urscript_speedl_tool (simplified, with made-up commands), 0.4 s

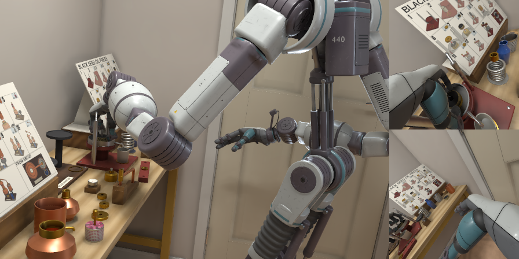R 192 566 1893, -81 42 -41, -38 16 91, 119, tips 21 -14 152, 30 130 154, 6 130 154. L -287 548 1762, 3 100 -2, 77 -4 -63, 30, tips 24 -23 134, 25 -91 135, 9 -55 80. Base. Camera 634, 3 26 96, 99 -11 0

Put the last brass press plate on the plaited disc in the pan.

right: speedl(in_tool([0.000, 0.000, 0.000, 0.00, 0.00, 0.00]), a=5)
right: rq_move(0)
right: set_thumb([0.000, 0.000, 0.000])
right: set_index([0.000, 0.000, 0.000])
right: set_middle([0.000, 0.000, 0.000])
left: speedl(in_tool([0.000, 0.004, -0.066, 0.00, 0.00, 0.00]), a=5)
left: rq_move(182)
left: set_thumb([-0.006, 0.006, 0.011])
left: set_index([-0.005, -0.010, 0.013])
left: set_middle([0.000, 0.000, 0.019])
set_base([0.000, 0.000, 0.000])
